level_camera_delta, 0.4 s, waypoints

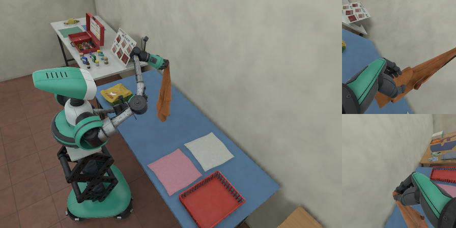R 26 765 1263, 56 50 66, 76 0 -65, 0, tips 14 38 125, 22 50 125, 5 48 126, -12 47 121, -27 49 110. L -107 1066 1228, 100 2 8, 8 1 -100, 30, tips 15 -24 124, 21 -69 126, 4 -69 125, -13 -71 122, -27 -73 109. Base. Camera 1395, 5 70 71, 100 -7 0

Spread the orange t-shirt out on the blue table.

R500500500t507542476i497477488m500487492r500500500l500500500 L529496479500476499501t500500500i500500500m500500500l500500500
